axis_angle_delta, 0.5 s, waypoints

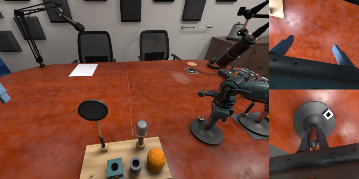R 437 -403 76, 0 0 -100, 83 -55 0, 21. L 401 399 314, 0 0 -100, 0 100 0, 110. Base. Camera 116 -8 525, 81 -7 -58, -9 -100 0

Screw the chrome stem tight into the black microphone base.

right position: 0.1 0.0 -0.2; rotation: 0.00 0.00 -1.00 55.4; gripper: 0.0
left position: 0.0 0.0 0.0
base: 0.0 0.0 0.0
